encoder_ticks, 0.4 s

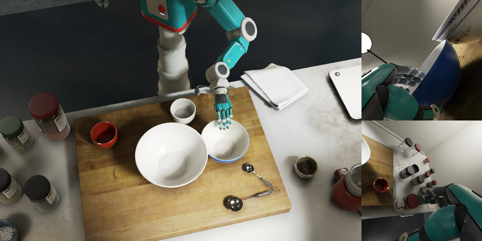R joints 143 -7 -84 45 -84 102 -126, 332 59 467, 0 0 -100, 100 0 0, 63, tips 10 -8 81, 14 69 82, 3 70 83, -8 70 80, -19 69 68. L joints -20 38 20 111 -16 -43 62, 315 402 98, 46 37 -81, -63 -51 -59, 41, tips 10 -10 82, 14 -61 83, 3 -61 83, -8 -63 81, -17 -54 72. Torso joints 448. Camera 962 701 1248, -43 -30 -85, -54 84 -2
3671,1963,1092,2558,1094,3209,610,63,10,-8,81,14,69,82,3,70,83,-8,70,80,-19,69,68,1820,2483,2273,3314,1866,1555,2755,41,10,-10,82,14,-61,83,3,-61,83,-8,-63,81,-17,-54,72,448

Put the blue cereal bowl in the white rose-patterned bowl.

3671,1963,1092,2558,1094,3209,610,63,10,-8,81,14,69,82,3,70,83,-8,70,80,-19,69,68,1822,2475,2269,3304,1857,1566,2757,40,10,-10,82,14,-61,83,3,-61,83,-9,-63,80,-17,-54,72,448
